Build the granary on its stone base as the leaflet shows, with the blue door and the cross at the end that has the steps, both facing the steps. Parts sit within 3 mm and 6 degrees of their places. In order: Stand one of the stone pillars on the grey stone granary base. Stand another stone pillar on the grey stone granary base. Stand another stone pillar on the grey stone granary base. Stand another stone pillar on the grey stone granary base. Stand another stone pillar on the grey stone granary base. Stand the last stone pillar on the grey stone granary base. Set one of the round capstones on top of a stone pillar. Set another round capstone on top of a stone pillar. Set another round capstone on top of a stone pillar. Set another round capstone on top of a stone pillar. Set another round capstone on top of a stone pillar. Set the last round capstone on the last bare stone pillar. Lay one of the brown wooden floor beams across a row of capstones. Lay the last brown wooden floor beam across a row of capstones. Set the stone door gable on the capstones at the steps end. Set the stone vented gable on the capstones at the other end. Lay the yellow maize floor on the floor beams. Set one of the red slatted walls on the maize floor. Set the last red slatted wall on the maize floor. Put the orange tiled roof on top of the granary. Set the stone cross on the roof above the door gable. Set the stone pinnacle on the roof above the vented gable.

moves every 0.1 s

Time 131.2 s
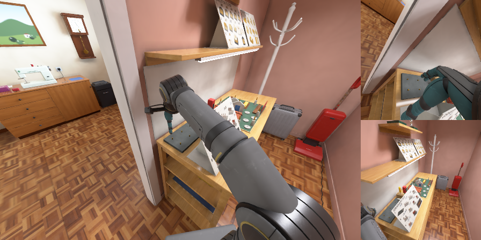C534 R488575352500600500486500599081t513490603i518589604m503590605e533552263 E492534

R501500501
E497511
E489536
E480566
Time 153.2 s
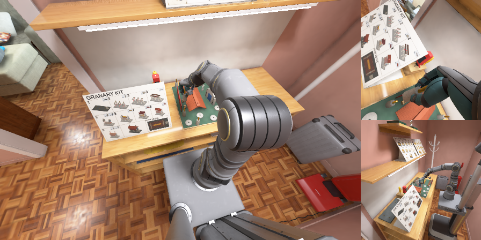C558 R505618364500600500434500575015t513523605i518550606m504550605e528543274 E485558

B500573498
B500574498
B500575498
B500577498
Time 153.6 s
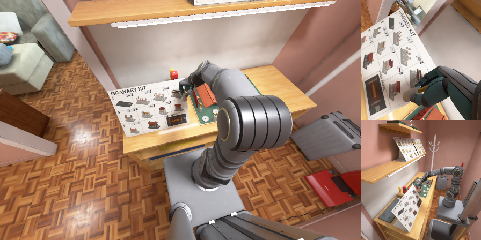C558 R505618364500600500434500575015t513522605i518550606m504550605e532543275 E485558

B500577498
B500577498
B500576498
B500575498
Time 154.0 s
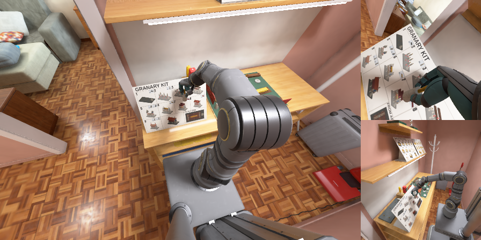C558 R505618364500600500434500575015t513522605i518550606m504550605e532543275 E485558

B500573498
B500570498
B500568498
B500565499
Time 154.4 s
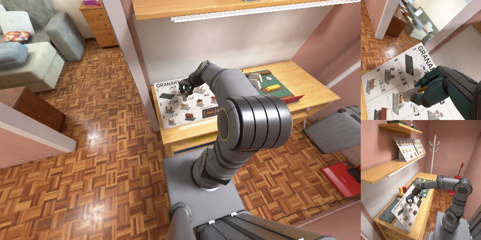C558 R505618364500600500434500575015t513522605i518550606m504550605e531543275 E485558

B500561499
B500556499
B500552498
B500547499
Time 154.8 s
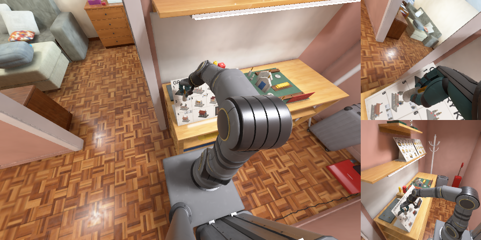C558 R505618364501600500434500575015t513522605i518550606m504550605e531543275 E485558

B500542499
B500537499
B500531499
B500525499
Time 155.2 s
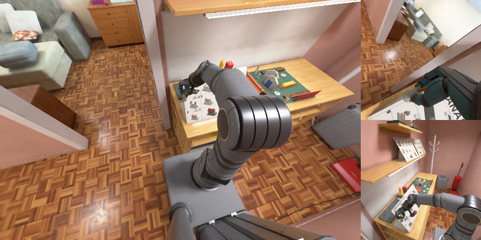C558 R505618364501600500434500575015t513522605i518550606m504550605e529543274 E485558

B500519500
B500512500
B500506500
B500503498
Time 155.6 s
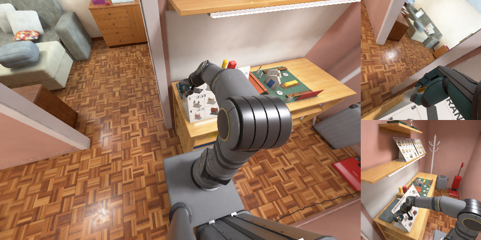C558 R505618364501600500434500575015t513522605i518550606m504550605e528543274 E485558

B500504493
B500507485
B501511478
B501514471
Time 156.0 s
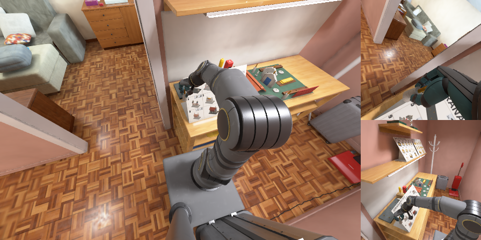C558 R505618364500600500434500575015t513522605i518550606m504550605e528543274 E485558

B501518464
B501522458
B502525452
B502528445
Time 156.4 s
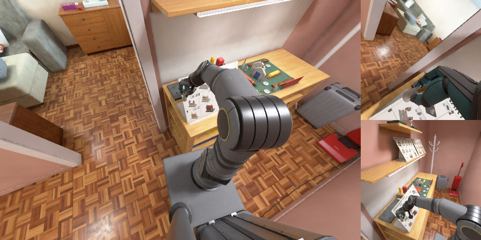C558 R505618364500600500434500575015t513522605i518550606m504550605e529543274 E485558

B502530439
B502533435
B503536431
B504538426
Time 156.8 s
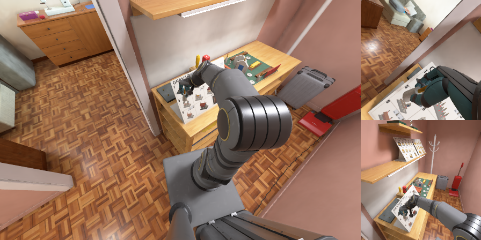C558 R505618364500600500434500575015t513522605i518550606m504550605e529543275 E485558

B504539422
B504541419
B504543416
B504544414
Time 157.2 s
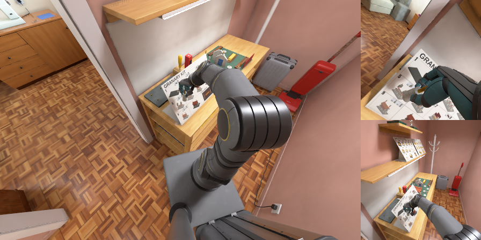C558 R505618364500600500434500575015t513522605i518550606m504550605e530543275 E485558

B504544413
B505544412
B505545412
B504545413
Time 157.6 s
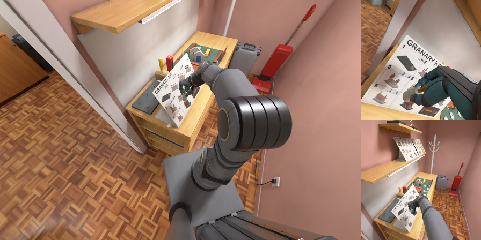C558 R505618364500600500434500575015t513522605i518550606m504550605e530543275 E485558

B504544414
B504543415
B504542417
B504541419
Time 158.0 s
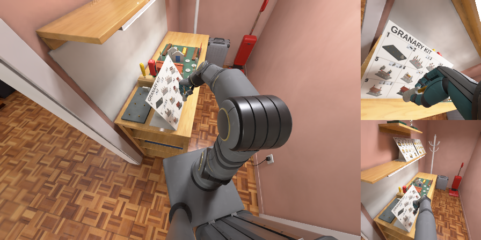C558 R505618364500600500434500575015t513522605i518550606m504550605e530543275 E485558

B504539423
B503537427
B503535431
B503533436
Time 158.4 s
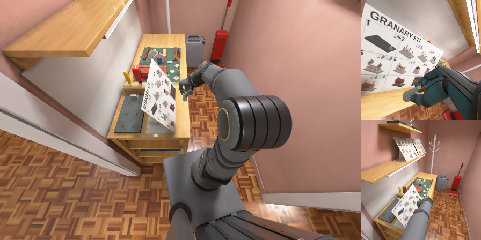C558 R505618364500600500434500575015t513522605i518550606m504550605e529543275 E485558

B503530442
B502527447
B501524453
B501520459
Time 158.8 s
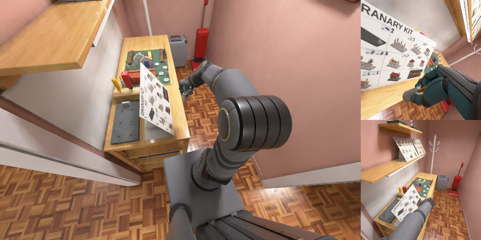C558 R505618364500600500434500575015t513522605i518550606m504550605e529543274 E485558

B501517466
B501514473
B500510480
B500506487
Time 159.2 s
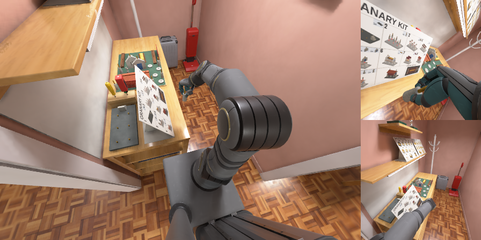C558 R505618364501600500434500575015t513522605i518550606m504550605e529543274 E485558

hold
hold
hold
R488492499
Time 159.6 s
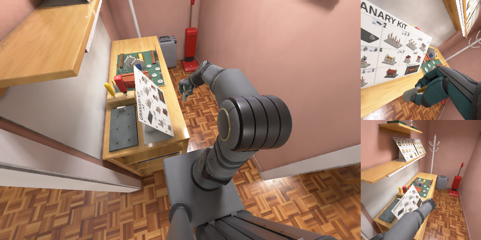C558 R505618364500600500434500575015t513522605i518550606m504550605e528543274 E485558

R474483497500499500500
R459473494500498500500
R449466493500497500500
R443462492500496500500t500509498
